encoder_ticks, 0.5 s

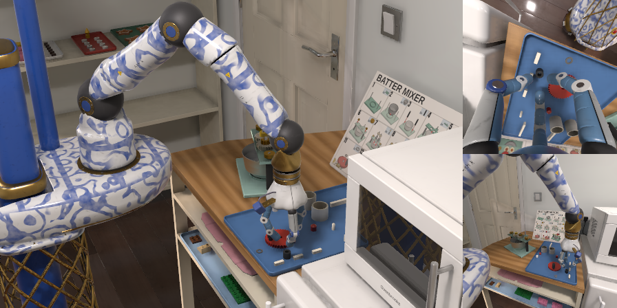R joints 56 44 4 96 -5 40 -129, 359 -395 863, -1 0 -100, 17 98 0, 28, tips 0 -22 147, 19 11 147, -18 11 147. Torso joints 564. Base. Camera -266 -1564 1753, 35 82 -45, 91 -41 -4
2684,2552,2098,3140,1987,2504,586,28,0,-22,147,19,11,147,-18,11,147,564,0,0,2048

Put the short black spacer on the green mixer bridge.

2676,2565,2089,3141,1992,2485,583,28,0,-22,147,20,11,147,-19,11,147,563,0,0,2048
